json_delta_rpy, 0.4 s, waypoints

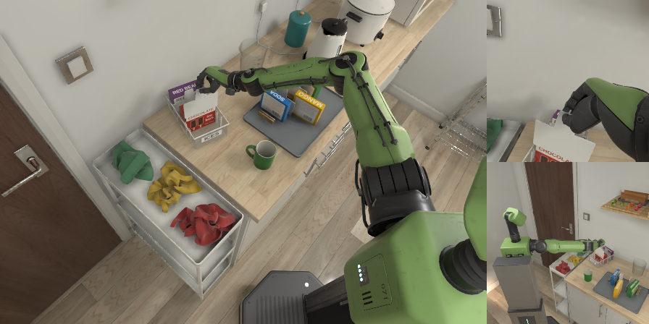R 477 -673 231, 52 0 -86, 54 -78 32, 0, tips 17 46 120, 21 59 125, 4 57 123, -10 40 66. Base. Camera 411 100 1049, -8 -51 -85, -100 0 10

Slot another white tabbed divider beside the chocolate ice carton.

{"arm": {"position": {"x": 0.5, "y": -1.4, "z": -36.8}, "thumb": {"thumb_x": 1.6, "thumb_y": 12.8, "thumb_z": -6.3}, "index": {"index_x": -0.4, "index_y": -7.4, "index_z": -2.5}, "middle": {"middle_x": 0.7, "middle_y": -4.4, "middle_z": -1.8}, "ring": {"ring_x": 0.0, "ring_y": 0.0, "ring_z": -0.5}}}
